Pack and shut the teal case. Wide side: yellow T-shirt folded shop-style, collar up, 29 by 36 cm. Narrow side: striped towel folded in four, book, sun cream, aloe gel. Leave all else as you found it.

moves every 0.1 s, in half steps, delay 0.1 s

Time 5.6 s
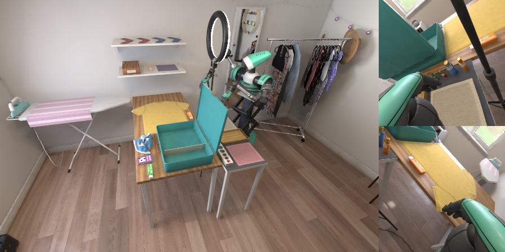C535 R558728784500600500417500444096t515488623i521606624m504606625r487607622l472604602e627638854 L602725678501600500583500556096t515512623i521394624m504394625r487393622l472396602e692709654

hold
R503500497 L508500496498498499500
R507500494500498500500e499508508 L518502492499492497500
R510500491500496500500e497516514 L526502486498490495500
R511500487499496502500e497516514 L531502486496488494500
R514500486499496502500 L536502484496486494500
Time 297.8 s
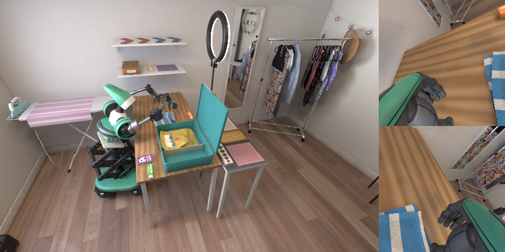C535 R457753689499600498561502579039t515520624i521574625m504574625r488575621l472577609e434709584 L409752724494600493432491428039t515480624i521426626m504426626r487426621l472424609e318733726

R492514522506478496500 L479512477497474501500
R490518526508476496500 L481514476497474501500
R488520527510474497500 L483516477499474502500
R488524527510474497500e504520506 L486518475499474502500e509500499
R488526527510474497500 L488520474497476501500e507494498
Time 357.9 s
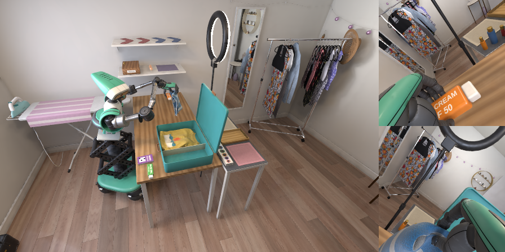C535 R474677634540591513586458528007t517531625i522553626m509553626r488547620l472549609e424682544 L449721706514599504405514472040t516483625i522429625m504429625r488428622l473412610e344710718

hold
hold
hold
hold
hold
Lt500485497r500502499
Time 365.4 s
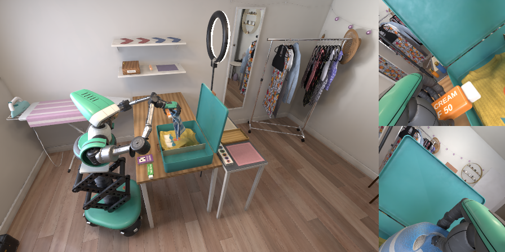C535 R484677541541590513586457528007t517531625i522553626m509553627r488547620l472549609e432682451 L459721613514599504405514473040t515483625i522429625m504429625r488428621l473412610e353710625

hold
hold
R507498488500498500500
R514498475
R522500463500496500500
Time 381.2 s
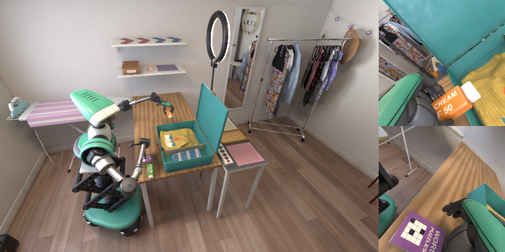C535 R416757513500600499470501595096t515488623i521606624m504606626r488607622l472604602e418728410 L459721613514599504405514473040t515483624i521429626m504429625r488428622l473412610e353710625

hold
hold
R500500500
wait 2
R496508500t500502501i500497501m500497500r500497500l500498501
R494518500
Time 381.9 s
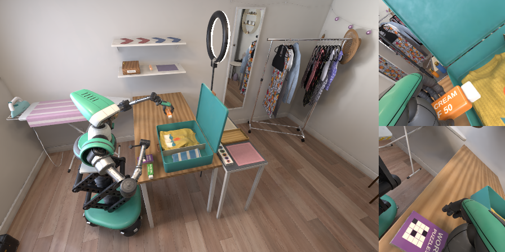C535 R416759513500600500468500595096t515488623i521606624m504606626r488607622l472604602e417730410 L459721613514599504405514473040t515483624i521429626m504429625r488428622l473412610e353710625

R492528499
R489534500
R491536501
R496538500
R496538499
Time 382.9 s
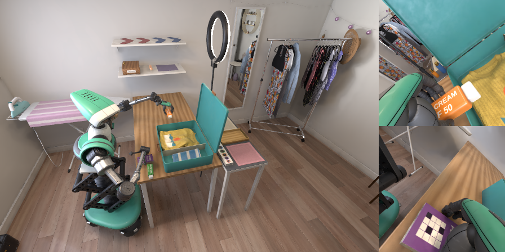C535 R413776513500600500468500595096t515490624i521603625m504603626r488604622l472602603e413735408 L459721613514599504405514473040t515483624i521429626m504429625r488428622l473412610e353710625

hold
hold
Rt500504501i500496501m500498500r500498500
Rt500506501i500494501m500496500r500496500l500499501
Rt500506500i500495500m500496500r500496500
Rt500499500i500497500m500496500r500496500
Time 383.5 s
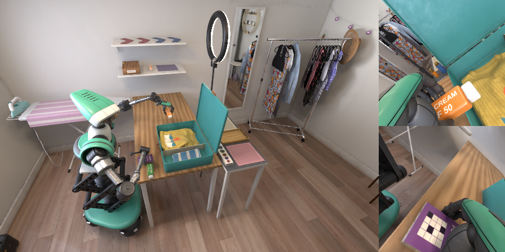C535 R413776513500600500468500595090t515495625i521598626m504600625r488601622l472602604e413735408 L459721613514599504405514473040t515483624i521429626m504429625r488428622l473412610e353710625

Ri500497500m500495500r500496500l500497502
Ri500497500r500496500l500497502
Rm500495500r500496500l500497502
Ri500503500m500495500r500496500l500497502
Rm500495500r500496500l500496502
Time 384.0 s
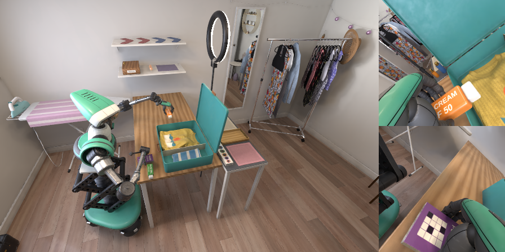C535 R413776513500600500468500595087t515492624i521594626m504594625r488594622l472598606e413735408 L459721613514599504405514473040t515483624i521429626m504429625r488428622l473412610e353710625

Rt500503501i500499500m500500499r500496500l500494502
Rt500511502i500493500m500499499
Rt500518503i500490500m500498500
Rt499518503i500492501m500496501
Rt499516502i500491501m500493500r500497500l500499501
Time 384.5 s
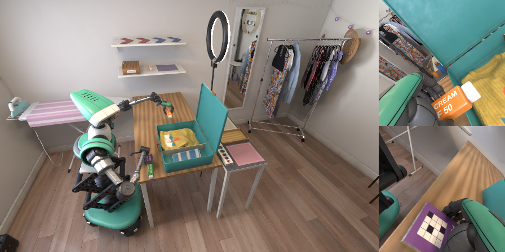C535 R413776513500600500468500595082t516496625i521593626m504593625r488593622l472591608e413735408 L459721613514599504405514473040t515483624i521429626m504429625r488428622l473412610e353710625

hold
hold
Rt498515502r500496500
hold
hold
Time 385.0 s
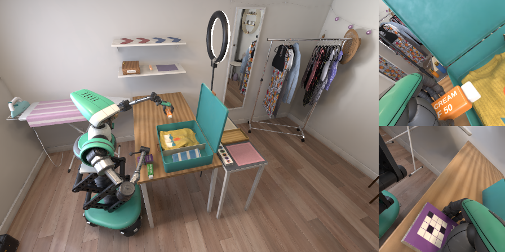C535 R413776513500600500468500595082t516496625i521593626m504593625r487592621l472590609e413735408 L459721613514599504405514473040t515483624i521429626m504429625r488428622l473412610e353710625

hold
R500490500
R500478500
R500468500e510484502
R500462500
R501458498
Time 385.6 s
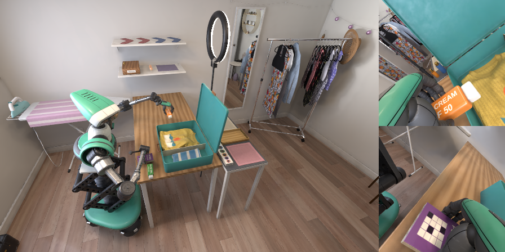C535 R413772513500600500468500595082t515496625i521592626m504592625r487592621l472590609e414734408 L459721613514599504405514473040t515483624i521429626m504429625r488428622l473412610e353710625

R503460499500502500500 Lt499485498i500508498m499503499r500503499
R504466500
R502474501
R500484500
hold
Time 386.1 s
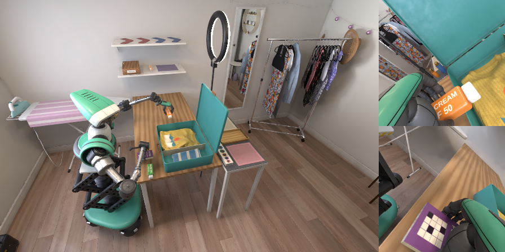C535 R414763513500600500469500595082t515496625i521592626m504592625r487592621l472590609e416731409 L459721613514599504405514473040t515484625i522429625m503429625r488429621l473412610e353710625

hold
hold
R504482500500504500500
R513460500500508500500
R519442501500512500500
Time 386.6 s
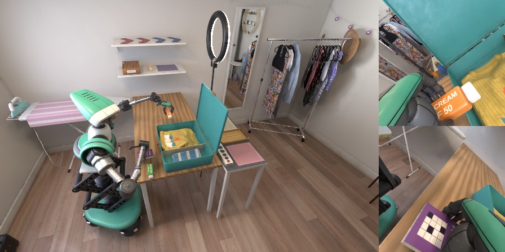C535 R415760513500600500471500596082t515496625i521592626m504592625r487592621l472590609e416730409 L459721613514599504405514473040t514484625i522429625m503429625r488429621l473412610e353710625

R525434501500514500500
R530438500500516500500
R533448502500518500500
R538460501500520500500
R542470501500520500500
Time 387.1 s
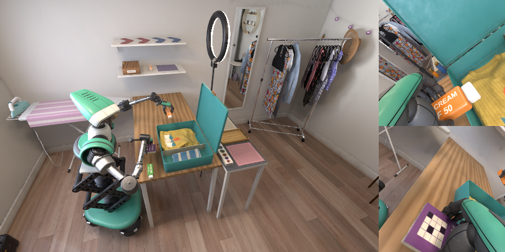C535 R423744513500600500485500599082t515496625i521592626m504592625r487592621l472590609e420725411 L459721613514599504405514473040t514484625i522429625m503429625r488429621l473412610e353710625

R548478498500522500500
R552480498501524498500
R556480498501526498500
R560482499500528500500
R562486500500528500500t498515502r501496500e507486505
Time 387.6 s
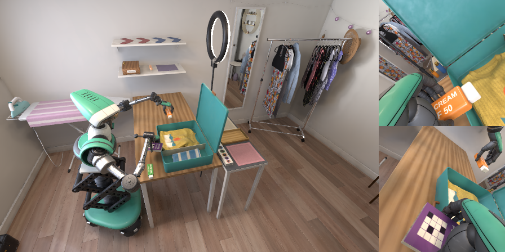C535 R437739513500600500508500600082t515496625i521592626m504592625r487592621l472590609e422722412 L459721613514599504405514473040t514484625i522429625m503429625r488429621l473412610e353710625

R564488500501528498500
R564488500503530499500 Lt501484497m501503499r500501500
R562492500503530499500
R559494501501528498500
R557498502501528498500
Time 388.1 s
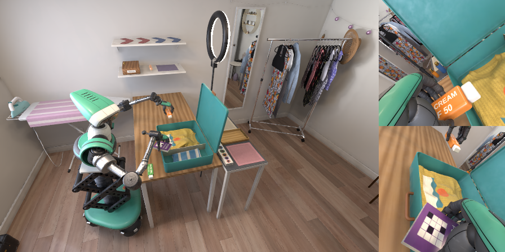C535 R455736513500600501535499594082t514496625i521592626m504592625r488592621l472590609e424719414 L459721613514599504405514473040t515483624i522429625m504428625r488428622l473412610e353710625

R557498502501528498500t500514502
R555500501501528498500
R552502502501528498500
R552504502501530498500
R552504504501530498500
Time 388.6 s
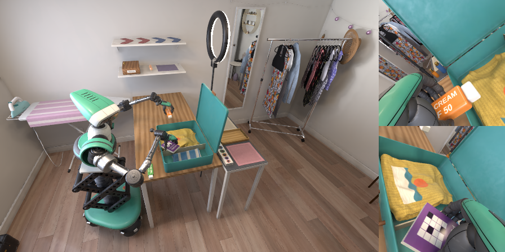C535 R470737514501600502559498581082t515495625i521592626m504592625r488592621l472590609e426719419 L459721613514599504405514473040t515483624i522429625m504428625r488428622l473412610e353710625

R552504502501528498500
R552506504501528496500
R554508505501528496500
R551510506503528499500e512494526
R551510506503526499500
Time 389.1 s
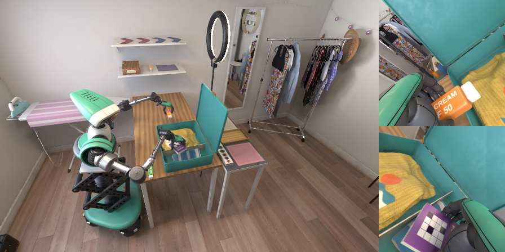C535 R485739515503600502578497562082t515495625i521592626m504592625r488592621l472590609e429719425 L459721613514599504405514473040t515483624i522429625m504428625r488428622l473412610e353710625

R553510507501524498500
R552510511501524498500
R553512513501522498500
R555516514501522496500
R561524514501522496500
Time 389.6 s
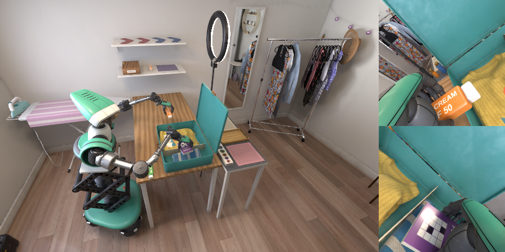C535 R500743518504600502590495543082t515495625i521592626m504592625r488592621l472590609e432718435 L459721613514599504405514473040t515483624i522429625m504428625r488428622l473412610e353710625

R565530516501522498500
R562536517501520498500
R556540516500516496500
R543546512500510496500
R529548509501506498500
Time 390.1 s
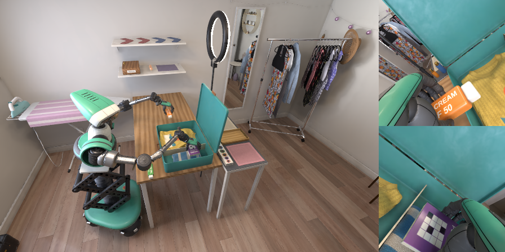C535 R516753522506600502596494526082t515495625i521592626m504592625r488592621l472590609e433718450 L459721613514599504405514473040t515483624i522429625m504428625r488428622l473412610e353710625

R518556504
R511560504e494514515
R506556502e497514509
R502542501
R501524498
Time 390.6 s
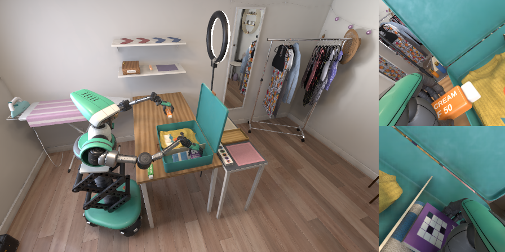C535 R520768524506600502597494525082t515495625i521592626m504592625r488592621l472590609e432721456 L459721613514599504405514473040t515483624i522429625m504428625r488428622l473412610e353710625

hold
Rt500517502m500495500r500497500
hold
Ri500493500
Rt500511502i500497501m500499501r500501501l500503499
Rt500500501i500506500m500507500r500504500l500508497
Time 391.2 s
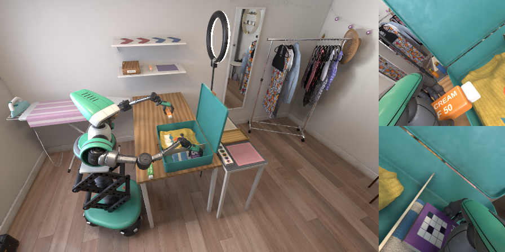C535 R520770524507600502597493525082t515496625i521592626m504593625r488593621l472590609e432723457 L459721613514599504405514473040t515483624i522429625m504428625r488428622l473412610e353710625

Rt500493499i500508500m500512500r500509500l500511495
Rt500492498i500507499m500511499r500508500l500510495
Rt500493498i500507498r500508500
Rt500497499i500504499m500502500r500505500
hold
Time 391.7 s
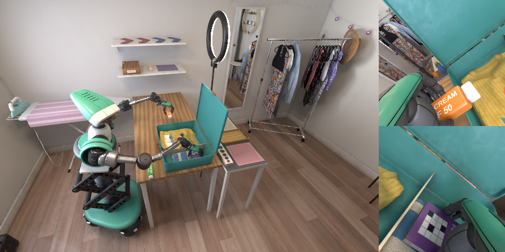C535 R520770523507600502597493525096t515489623i521602626m504606625r488604622l472602604e432723457 L459721613514599504405514473040t515483624i522429625m504428625r488428622l473412610e353710625

hold
Rm500499500
R500498500
R498496499
hold
hold
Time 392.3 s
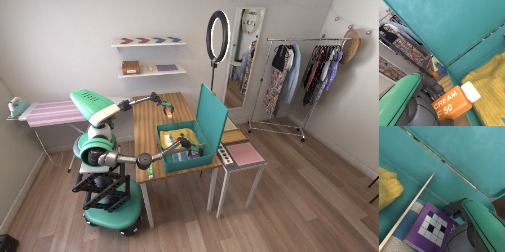C535 R520769524507600502597493525096t515488623i521605624m504605625r488606622l472602604e432722457 L459721613514599504405514473040t515483624i522429625m504428625r488428622l473412610e353710625

Lt501485498i499508498r500503499
hold
R500498500
hold
hold
hold
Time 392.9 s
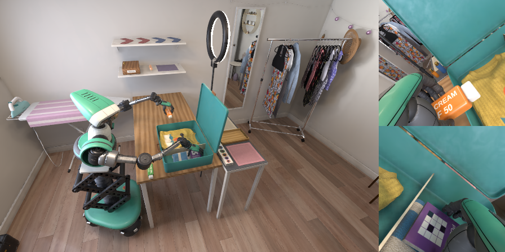C535 R520769524507600502597493525096t515488623i521605624m504605625r488606622l472602604e432722457 L459721613514599504405514473040t515483625i521429625m504428625r488429621l473412610e353710625

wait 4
R498484499
R498466499
R496450499
R493440495
R486436493
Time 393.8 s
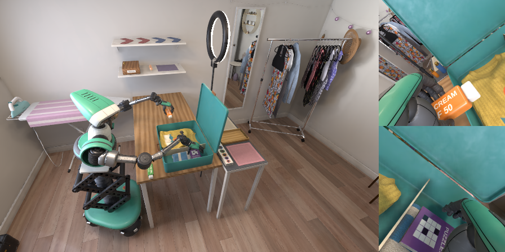C535 R520761523507600502597493525096t515488623i521605624m504605625r488606622l472602604e433720455 L459721613514599504405514473040t515483625i521429625m504428625r488429621l473412610e353710625

R480436486499498502500
R475438480499496504500
R472442477499496504500e506480468
R470450476498496506500e502480465
R471458474498496506500
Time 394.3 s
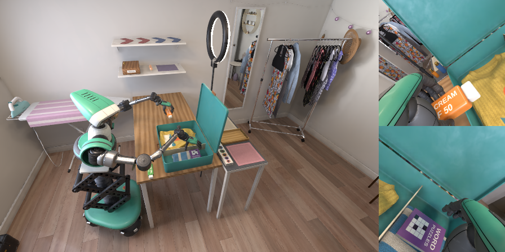C535 R514745519505600501596495527096t515488623i521605624m504605625r488606622l472602604e434716448 L459721613514599504405514473040t515483625i521429625m504428625r488429621l473412610e353710625

R471466468498496506500
R469466463498498506500 Lt499485497
R467470456500498506500
R467472451499498508500
R466478447497498509500
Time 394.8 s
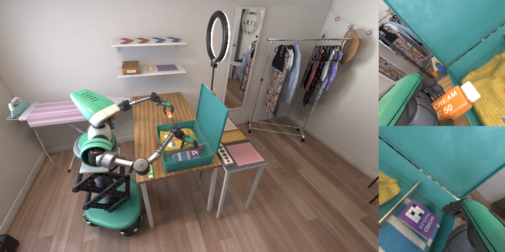C535 R505736509500600500596500529096t515488623i521605624m504605625r488606622l472602604e433714437 L459721613514599504405514473040t515483624i521429625m504428625r488429621l473412610e353710625

R466482447497498507500
R469490452497498507500
R476492461498498506500
R487496478499498504500
hold
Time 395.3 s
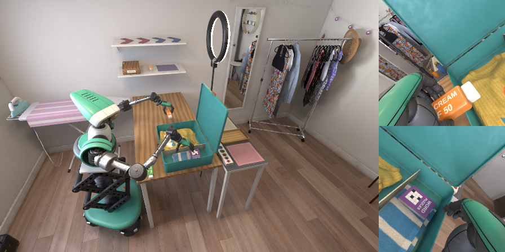C535 R497733496494600498595506531096t515488623i521605624m504605625r488606622l472602604e430714425 L458721613514599504405514473040t515483624i521429625m504428625r488429621l473412610e353710625

hold
hold
hold
hold
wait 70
R494498493499500502500t500509501i500493501m500496500r500497500l500497502 L506500485
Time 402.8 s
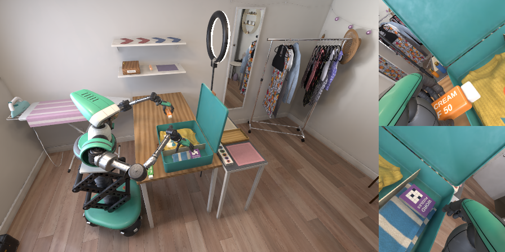C535 R497733496493600498595507531096t515488623i521605624m504605625r488606622l472602604e430713425 L459721613514599504405514473040t515483624i521429625m504428625r488429621l473412610e353710625

R485500488t500515501i500487501m500490500r500491500l500492504 L511500470
R479500482499498502500t500514501i500486500m500488500r500489500l500490504 L517502455499500502500
R474500479499498504500t500507500i500496500m500488500r500489500l500492503 L521504444
R472500479499498504500t500503500i500496500m500495500r500496500l500498501 L522506440499500502500
R469500480499498504500t500503500i500498500m500501500r500495500l500499501e487496472 L522506440
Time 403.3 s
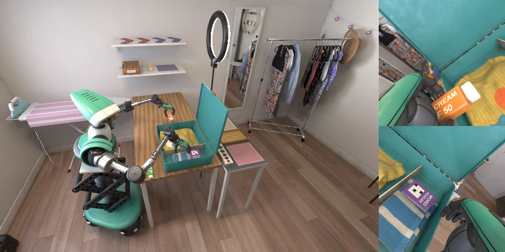C535 R492733492491600497594509532073t515504624i521592625m504591625r488593622l472591608e428714421 L463722603513599503405513473040t515483624i521429625m504428625r488429621l473412610e359711623

R469500480499498504500t500501500m500498500 L522506440499500502500
R469500480499498504500 L522506440
R470502483499498504500 L524508441
R470502483499498504500 L524508441499500502500
R470502484499500504500 L524508443e539496474
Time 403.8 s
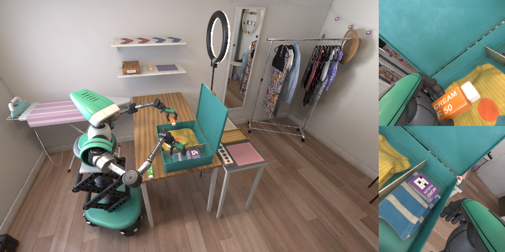C535 R484733487489599496593512534069t515505624i521589625m504589625r488589622l472591609e425714414 L469725586511599503405512472040t515483624i521429625m504428625r488429621l473412610e370713617

R467502486499500504500 L522508442
R466502487499500504500 L524508443
R466502487499498504500 L522510440500502500500
R466502489 L524510443
R465502491500500504500 L524510443499500502500
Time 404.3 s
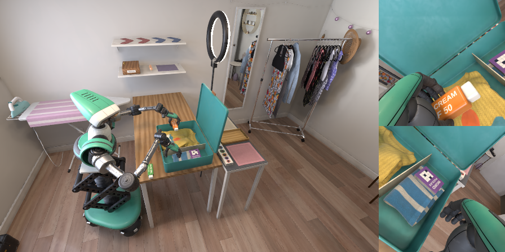C535 R475734483486599494593515534069t515505624i521589625m504588625r488589622l472591609e421714408 L476728570510599503404511473040t515483624i521429625m504428625r488429621l473412610e381713609

R463502490 L524510441
R461504490499500504500 L525510439
R461504490 L524510441e532494461
R459504489499500504500 L524510441500502500500e531492458
R459504489499500504500 L524512441e529496455
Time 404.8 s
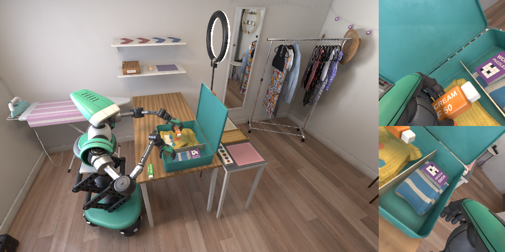C535 R465735481483598494592518534069t515505624i521589625m504588625r488589622l472591609e417714403 L483731554509600503404510473040t515483624i521429625m504428625r488429621l473412610e390713598

R462504492 L524514441e528498453
R464506493499500504500 L524516443500500500500
R465506491 L523516444
R468506494 L522518446500502500500
R472506496 L522520446
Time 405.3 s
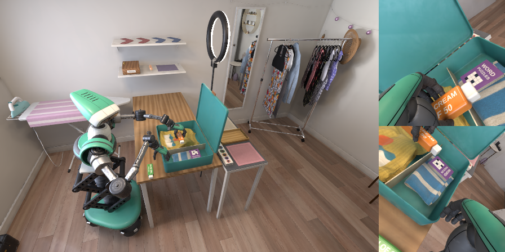C535 R454737478481598493592520533069t515505624i521589625m504588625r488589622l472591609e413713398 L490736538508600503404509474040t515483624i521429625m504428625r488429621l473412610e398712585

R474506497 L521522448
R476506495 L519526449
R479508499 L520532448498502499500
R481508499 L520538448
R483508500 L517544453500502500500e509500459
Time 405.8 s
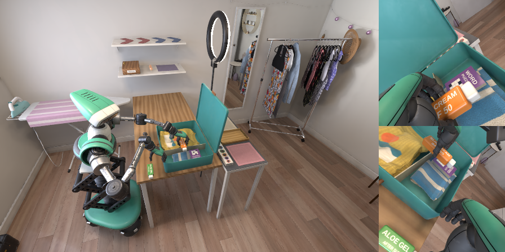C535 R448739477481598493592520533069t515505624i521589625m504588625r488589622l472591609e410713395 L496744524508600502403508475040t515483624i521429625m504428625r488429621l473412610e402713572

R487506500 L513548460e507492469
R491504501 L510550474e503494480
L506552485e500498487
L503556493e498502493
L501558496e498508493
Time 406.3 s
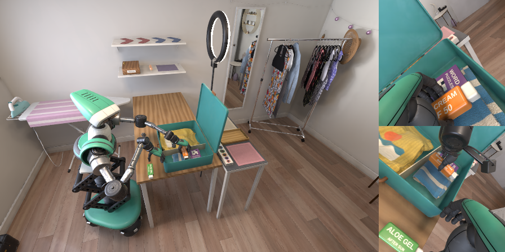C535 R445740477481598493592520533069t515505624i521589625m504588625r488589622l472591609e408713394 L499758516508600502403508476040t515483624i521429625m504428625r488429621l473412610e404713563

L501552498e498514495
L501540498
L500520500
hold
hold
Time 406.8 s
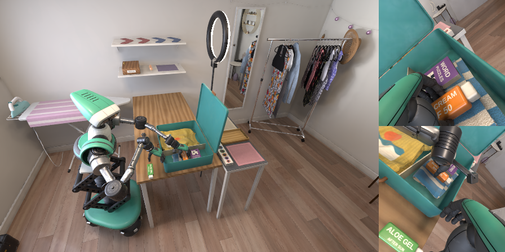C535 R446740477481598493592521533069t515505624i521589625m504588625r488589622l472591609e408713394 L499769516508600502403509476040t515483624i521429625m504428625r488429621l473412610e403716561

hold
hold
L500500500
L500502500
hold
L498502499
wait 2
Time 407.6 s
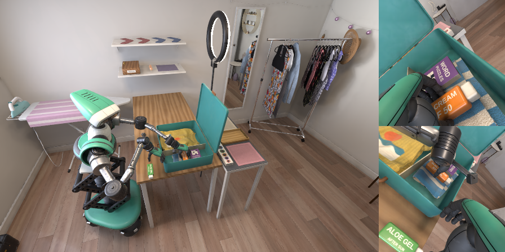C535 R445740477481598493592521533069t515505624i521589625m504588625r488589622l472591609e408713394 L499769516508600502403509476040t515483624i521429625m504428625r488429621l473412610e403716561

hold
L500500500t500492499i500504499m500502500r500501500
Lt500501500i500501500m500501500r500501500l500499500
Li500499500m500499500r500499500
Lt500501500i500498500m500498500r500498500l500498499
Lt500501500i500498500m500497500r500497500l500498499
Lt500503500i500497500m500497500r500497500l500497499
Lt500504500i500493500m500493500r500493500l500497499
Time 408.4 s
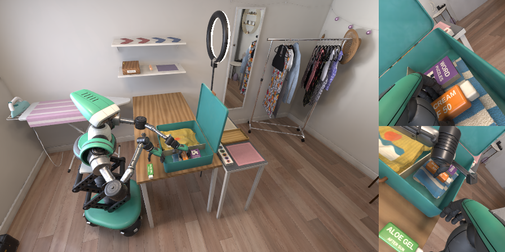C535 R446740477481598493592521533069t515505624i521589625m504588625r488589622l472591609e408713394 L499769516508600502403509476044t515485624i521426625m504426625r487426621l473410609e403716561

Lt500502500l500497499
Lr500495500l500499500
Lt500499500l500501500
Ll500503501
Ll500502501
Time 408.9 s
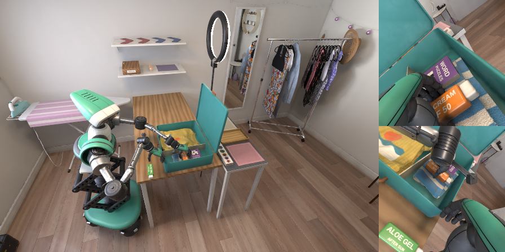C535 R446740477481598493592521533069t515505624i521589625m504588625r488589622l472591609e408713394 L499769516508600502403509476054t515488624i521419625m504419625r487419621l473408608e403716561

L500498500l499499500
Ll500501500
Ll500504500
Ll500502500
Ll500503500
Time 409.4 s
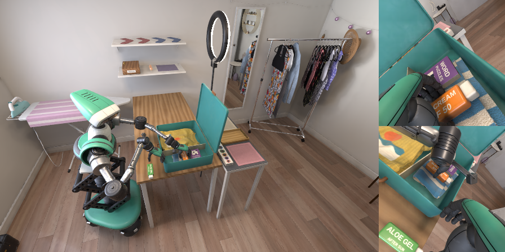C535 R446740477481598493592521533069t515505624i521589625m504588625r488589622l472591609e408713394 L499769516508600502403509476053t515487624i521419625m504419625r487419621l473413609e403716561

Ll500503500
hold
L498488499
L497472501
L497454501
L497438501
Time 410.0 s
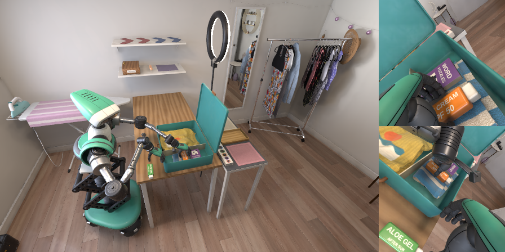C535 R446740477481598493592521533069t515505624i521589625m504588625r488589622l472591609e408713394 L499765516508600502403509476053t515487624i521419625m504419625r487419621l473417609e403715562

L492430505501500498500
L485428512501500496500e498468533
L479432518502500494500e495470543
L476438523503500493500e491476548
L472446528501500492500e489480552
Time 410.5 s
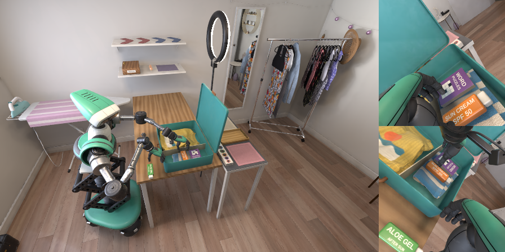C535 R446740477481598493592521533069t515505624i521589625m504588625r488589622l472591609e408713394 L495747519512599503404513476053t515487624i521419625m504419625r487419621l473417609e403708569

L470454534501500492500
L468460541503500493500
L464464551503500493500
L462466556502500490500
L461468558502500490500
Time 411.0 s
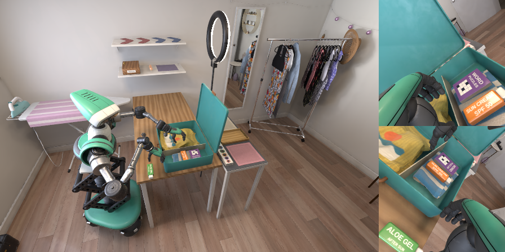C535 R446740477481598493592521533069t515505624i521589625m504588625r488589622l472591609e408713394 L487735530521598505405522476053t515487624i521419625m504419625r487419621l473417609e399704585

L461470560503500491500e464490563
L462472561503500491500e457488563
L465472560503500491500
L466472558503500491500
L468476558503500491500
